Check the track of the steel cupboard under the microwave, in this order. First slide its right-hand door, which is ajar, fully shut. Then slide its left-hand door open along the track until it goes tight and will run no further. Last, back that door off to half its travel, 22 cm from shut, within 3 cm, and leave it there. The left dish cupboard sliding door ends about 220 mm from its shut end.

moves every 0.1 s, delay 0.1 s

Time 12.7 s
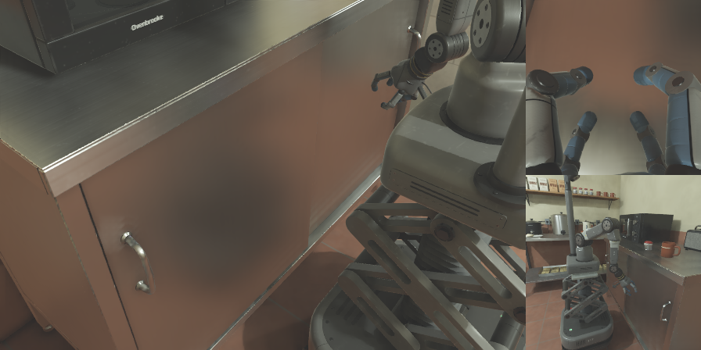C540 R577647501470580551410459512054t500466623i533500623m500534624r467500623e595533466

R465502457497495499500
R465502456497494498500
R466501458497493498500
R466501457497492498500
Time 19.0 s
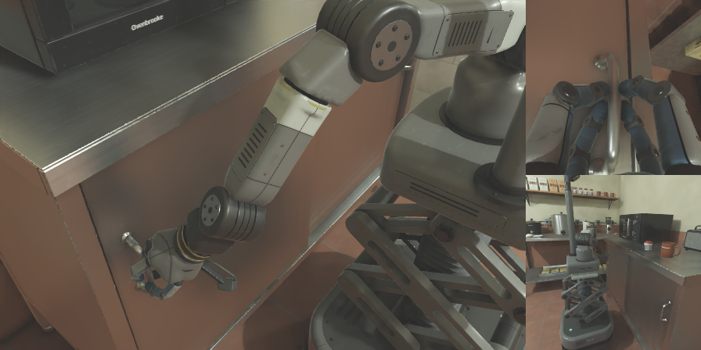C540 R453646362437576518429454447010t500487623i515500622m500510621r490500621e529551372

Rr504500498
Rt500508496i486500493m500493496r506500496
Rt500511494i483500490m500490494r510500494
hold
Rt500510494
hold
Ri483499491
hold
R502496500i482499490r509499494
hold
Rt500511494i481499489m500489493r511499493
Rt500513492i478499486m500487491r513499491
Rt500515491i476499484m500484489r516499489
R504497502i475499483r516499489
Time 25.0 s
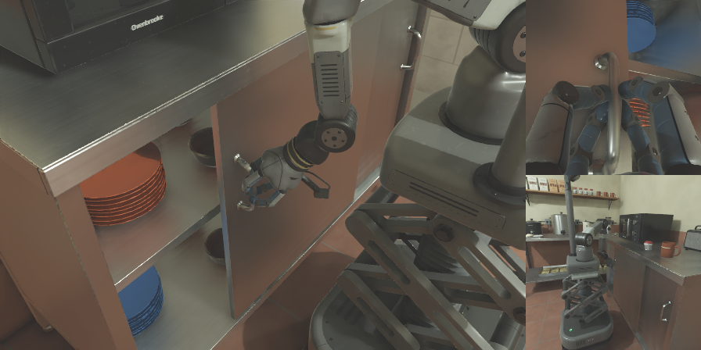C540 R493646409439577518428455447005t500489621i514500622m500507619r494500619e527533398

R495496489
R499496495
hold
hold
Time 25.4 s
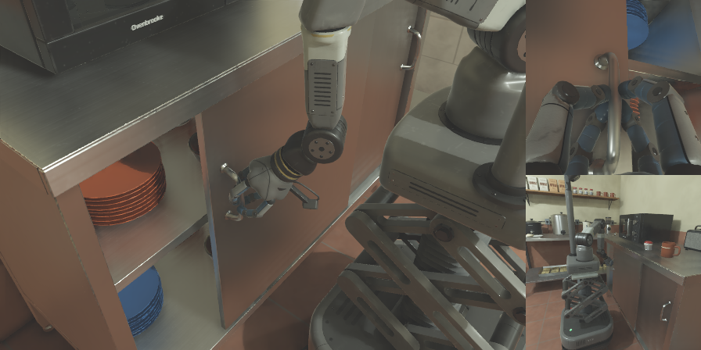C540 R488646404439577518428455447005t500489621i514500622m500507619r494500619e528534394

Rt500511494i481500490m500487491r512500492
Rt500504498i493500497m500495497r504500497
Rt500499500i501500500m500501500r499500500
R502497499t500497500i503500500m500503500r497500500
Rt500496500i504500500m500505500r496500500
Rt500490501i509500500m500514502r486500502
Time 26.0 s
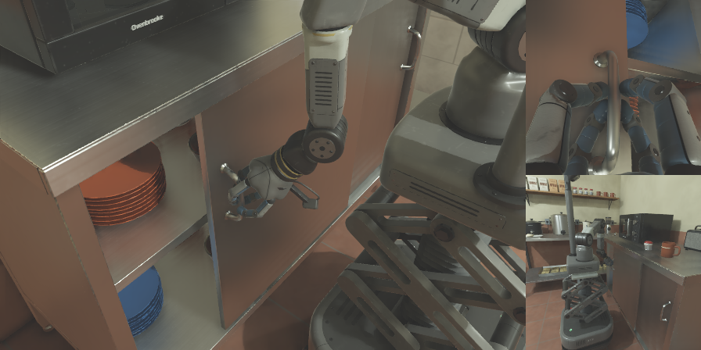C540 R488645404438576518429455447011t500485622i517500623m500510620r491500620e528533394

Rt500488501i507500500m500514502r483500503
Rt500493501m500510502r487500503
Rm500505502r494500502
hold
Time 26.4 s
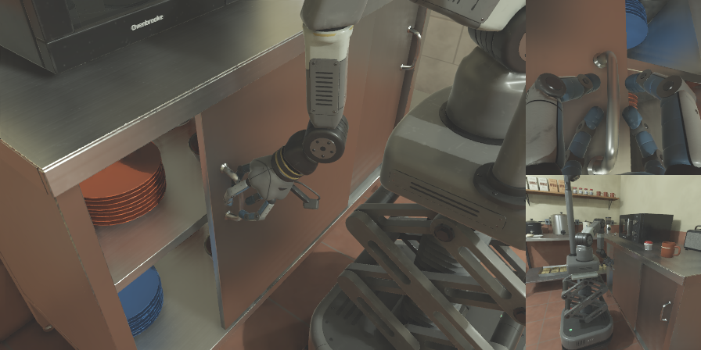C540 R489645404438577518429455447034t500475623i524500623m500523622r476500622e528533394

Rt500494501i508500501m500509501r493500501
R504497500t500487500i514500500m500514500r487500500
R507494499500500499500i512500500
R511490497499500498500t500493500i508500500
R515486496499500498500
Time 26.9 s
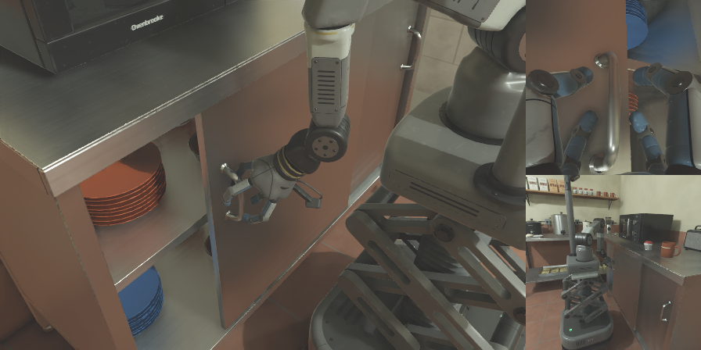C540 R490644403439577518428455447056t500465623i534500623m500534623r466500623e529532393

R519480492499500497500
R521475488499500497500
R520471484499500497500
R518469482
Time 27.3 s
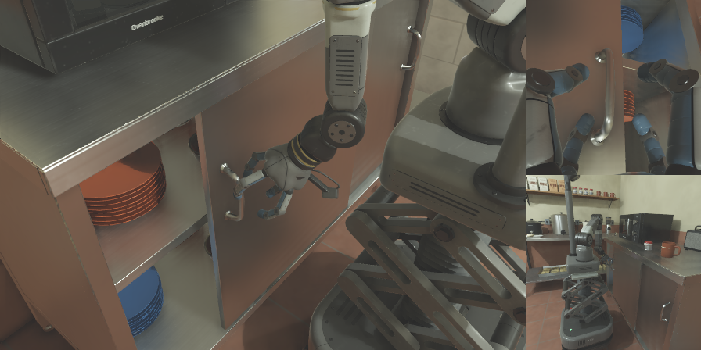C540 R497636400442580516426457447062t500462623i538500623m500538623r463500623e535523391

R515471483500500498500
R512475485
R508482489499500499500
R505489493
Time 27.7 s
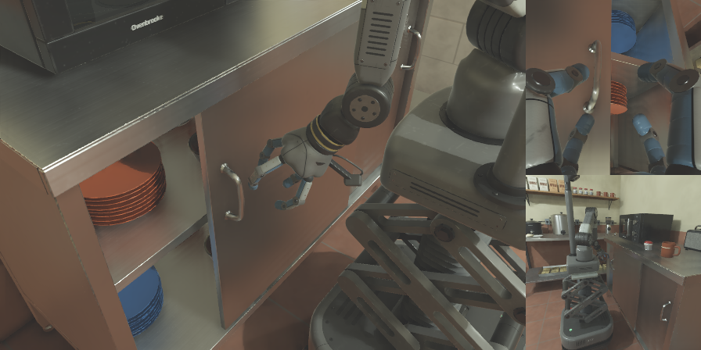C540 R504624392444581516425459448062t500462623i538500623m500538623r463500623e547510387

R503494497
hold
hold
hold
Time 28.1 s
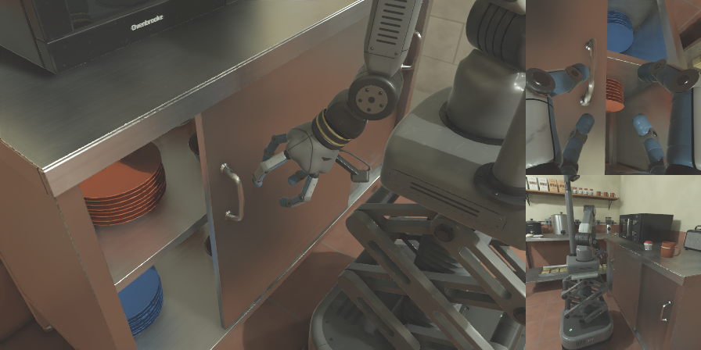C540 R505621390445582516425459448062t500462623i538500623m500538623r463500623e551508387

hold
hold
R499500501
hold
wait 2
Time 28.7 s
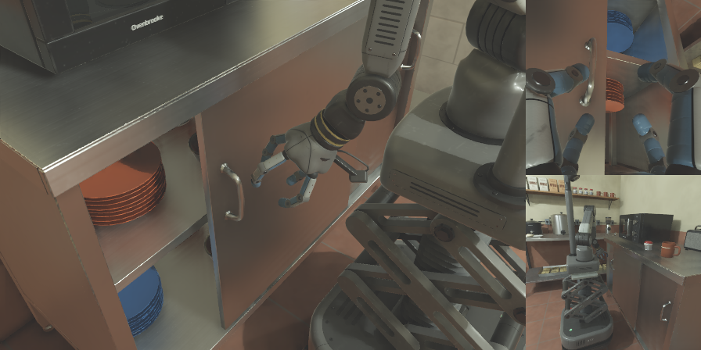C540 R505622390445582516425459448062t500462623i538500623m500538623r463500623e550508387

hold
hold
hold
hold
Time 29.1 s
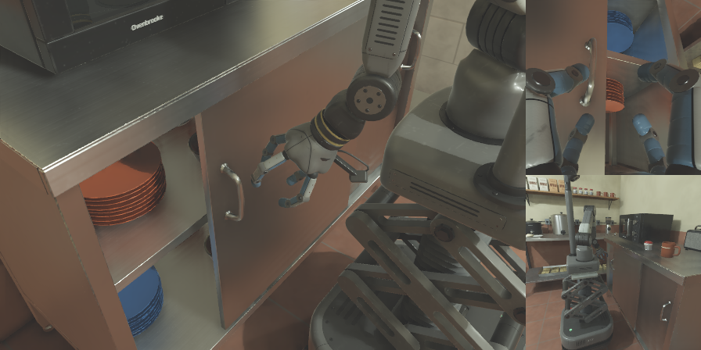C540 R505622390445582516425459448062t500462623i538500623m500538623r463500623e550508387

hold
hold
hold
hold
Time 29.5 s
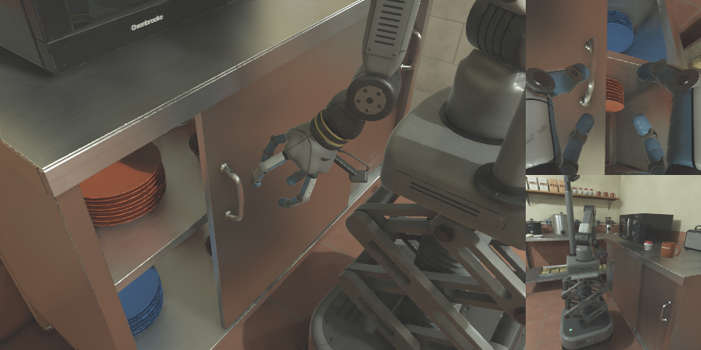C540 R505622390445582516425459448062t500462623i538500623m500538623r463500623e550508387

done
